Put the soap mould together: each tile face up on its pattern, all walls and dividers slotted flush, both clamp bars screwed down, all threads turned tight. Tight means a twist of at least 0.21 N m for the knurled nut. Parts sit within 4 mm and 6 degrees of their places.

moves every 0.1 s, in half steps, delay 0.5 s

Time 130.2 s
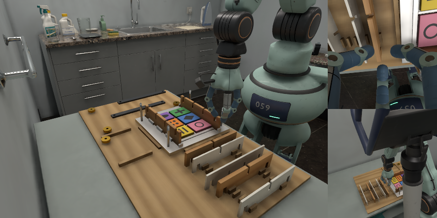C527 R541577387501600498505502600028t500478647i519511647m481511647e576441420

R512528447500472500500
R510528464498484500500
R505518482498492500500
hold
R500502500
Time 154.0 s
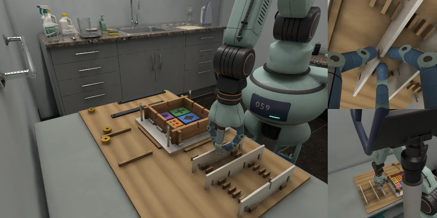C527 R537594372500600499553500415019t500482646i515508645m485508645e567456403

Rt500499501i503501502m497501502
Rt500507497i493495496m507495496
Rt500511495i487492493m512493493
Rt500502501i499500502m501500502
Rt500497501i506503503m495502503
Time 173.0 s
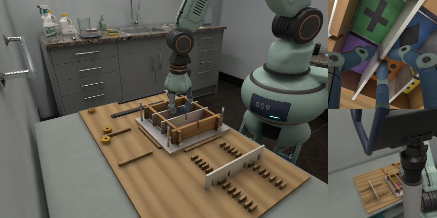C527 R507591426498600505552505415021t500480647i515509646m484509647e552454430

R550476414
R552486410498498498500
R552494410496498498500
R552498410
R554500406
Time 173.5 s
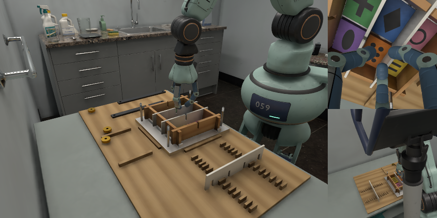C527 R512580417498600505552505415021t500481647i516509647m484509647e560447428

R554504408496498500500
R552510410
R550512412496500498500
R548514414
R543518424
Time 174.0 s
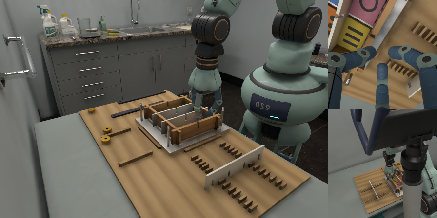C527 R526578392499600503553503415021t500481647i516509647m484509647e569445419

R537522440498502500500
R526524455
R515524471
R507516484
R502506496498500498500
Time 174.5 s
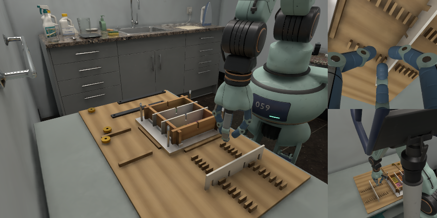C527 R540581367500600502554502416021t500481647i516509647m484509647e574448407

hold
hold
R500514502
R500528502498498500500
R500532502
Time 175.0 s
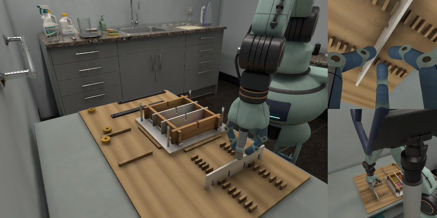C527 R545586358500600501553501415021t500481647i516509647m484509647e575453399

R500528502
R500522500
R502516500
hold
R500502500
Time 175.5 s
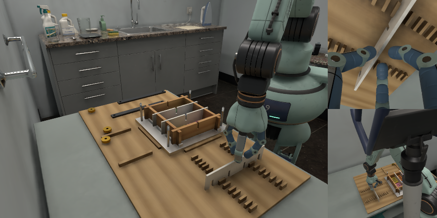C527 R545590358501600500553499415021t500481647i516509647m484509647e574455398

hold
hold
Rt500505500i496497500m504498500
hold
Rt500505500i496497500m504498500
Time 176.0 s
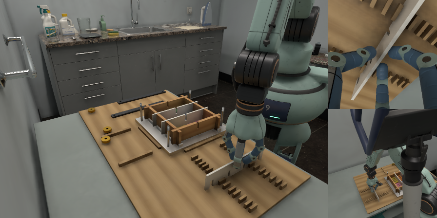C527 R546594359501600499553499416021t500481647i516509647m484509647e572458396

Rt500505500i495497500m505497500
Rt500505500i495498500
Rt500500499i499500500m505497500
Rt500499499m505497499
Rt500503499i497497499m502498499
Rt500509497i492495496m505496496
Rt500513495i487492493m509494494
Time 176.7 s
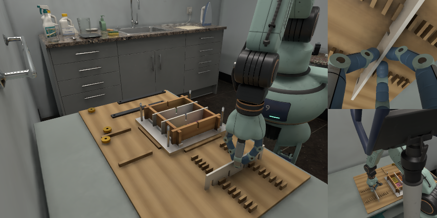C527 R545594358501600499553499416011t500487647i512506647m488507647e572458396

Rt500513493i487491491m512491491
Rt500512494i489491492m511491492
R500490500i490491493
R500472500m510491493
R496452506500504500500
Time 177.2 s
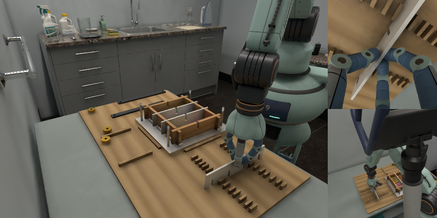C527 R545594358501600499554499416005t500488647i508506647m492506647e572458396

R491440516500512500500i489491492m512492492
R478438535502526500500
R463444562502544500500
R452454582504558500500
R448466586504564500500
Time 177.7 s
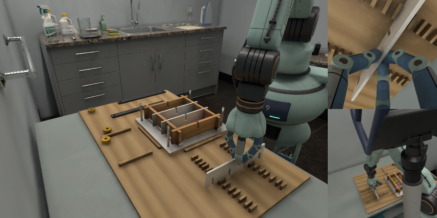C527 R545592358500600499554499416002t500489647i506505646m493505646e573456397

R446474592504568500500
R444480592504570500500
R444484596504572500500
R444490594504570498500
R444494590504568498500
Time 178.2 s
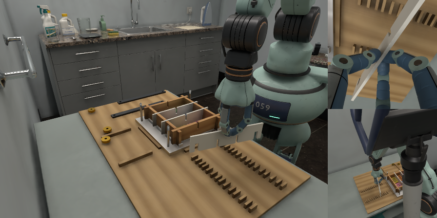C527 R538576371500600500525500403002t500489647i506505646m494506646e575446410

R446500588504566498500
R452506580504560498500
R461510566504550498500
R470514551504538500500
R478520535502526500500
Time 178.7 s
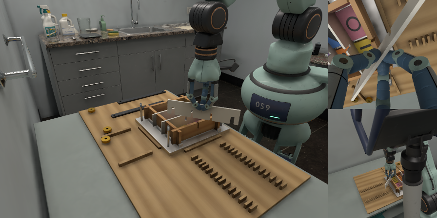C527 R523571397502600502459503409002t500489647i506505646m494506646e571442423

R487518521502516500500
hold
hold
hold
R500500500
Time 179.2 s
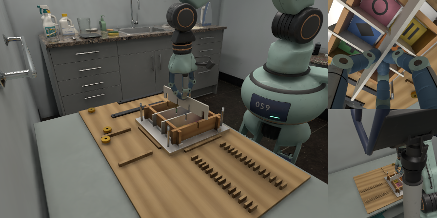C527 R511573417506600503419506442002t500489647i506505646m494506646e563445430

hold
R502506498498500502500
R504512498496500504500
R502514498
R502514500
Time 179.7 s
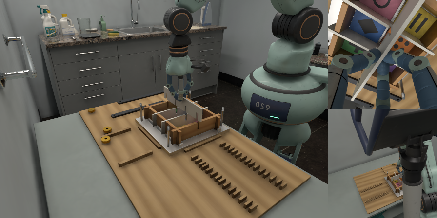C527 R510575420506600503415506448002t500489647i506505646m494506646e560446431

R500518500
R500524500
R500522500
R500516500
R500510500
